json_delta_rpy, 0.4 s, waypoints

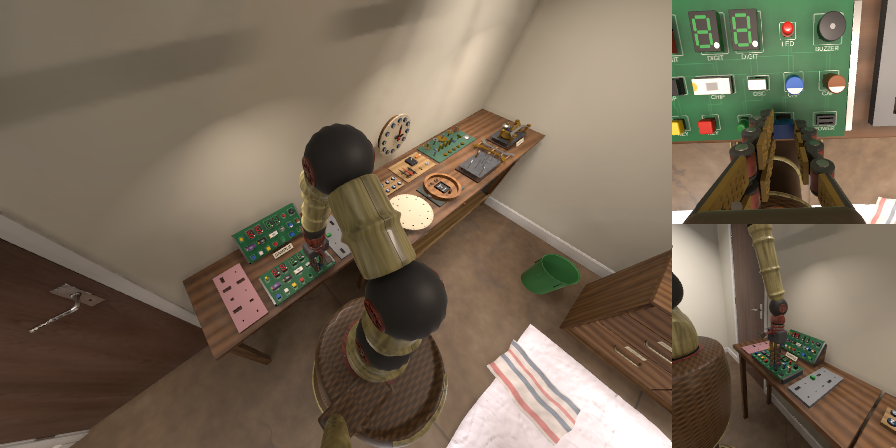R 412 -74 76, 0 1 -100, -1 -100 -1, 20. Base. Camera 32 142 959, 45 -38 -81, -64 -77 0

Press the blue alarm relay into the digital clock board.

{"arm": {"position": {"x": -0.4, "y": 0.3, "z": -4.5}, "rotation": {"roll": -0.4, "pitch": 0.0, "yaw": 0.1}, "grip": 0.08}, "base": {"forward": 0.0, "left": -0.2, "turn_left": 0.0}}
